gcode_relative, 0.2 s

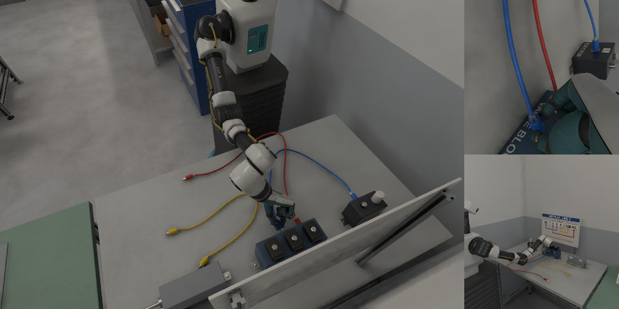R 699 -253 914, 61 -15 -77, -5 97 -23, 0, tips 11 35 123, 16 56 126, 7 45 63, -10 43 56, -22 41 51. Base. Camera 930 -506 1700, -55 24 -80, 44 90 -3

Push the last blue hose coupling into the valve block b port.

G91 G1 X-2.2 Y0.0 Z0.6 A0.0 B0.0 C0.0 S0.0
M100 (thumb) 0.6 -6.6 3.1
M100 (index) -1.4 6.5 3.1
